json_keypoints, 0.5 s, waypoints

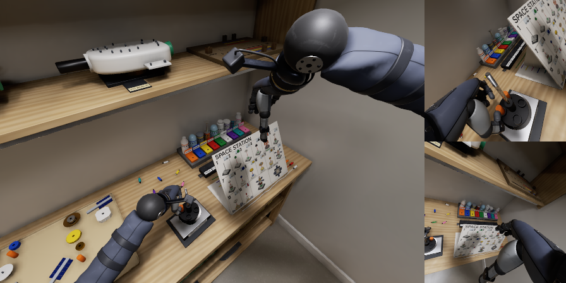R 493 -129 528, 0 0 -100, 100 0 0, 96, tips 15 -12 123, 21 106 124, 4 106 125, -13 107 122, -28 104 102. L 499 109 138, 3 -20 -98, -100 -5 -2, 16, tips 17 -25 107, 17 -69 109, 7 -43 74, -10 -41 66, -21 -39 59. Base. Head -2 41. Camera 135 -3 775, 76 -3 -65, -3 -100 0
{"right": {"points": [492.6, -129.2, 647.5, 434.6, -129.1, 527.5, 550.6, -129.1, 527.5], "thumb": [14.9, -12.0, 123.1], "index": [21.1, 105.6, 124.2], "middle": [3.9, 106.3, 125.3], "ring": [-12.5, 106.7, 121.6], "little": [-28.1, 104.4, 102.2]}, "left": {"points": [495.4, 133.1, 255.8, 481.1, 108.0, 137.9, 517.5, 109.8, 138.8], "thumb": [17.1, -24.9, 106.8], "index": [16.8, -69.3, 108.6], "middle": [6.6, -43.4, 73.9], "ring": [-9.6, -40.5, 65.5], "little": [-20.9, -39.4, 59.0]}, "base": [0.0, 0.0, 0.000], "head": [-0.034, 0.710]}

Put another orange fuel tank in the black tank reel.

{"right": {"points": [492.6, -129.1, 647.5, 434.6, -129.1, 527.5, 550.6, -129.1, 527.5]}, "left": {"points": [495.3, 133.1, 255.6, 454.4, 106.6, 137.2, 544.0, 111.2, 139.2], "thumb": [15.8, 11.1, 123.3], "index": [15.0, -106.2, 123.4], "middle": [6.6, -43.5, 74.0], "ring": [-9.6, -40.7, 64.9], "little": [-20.7, -39.4, 59.1]}, "base": [0.2, 0.0, 0.000]}
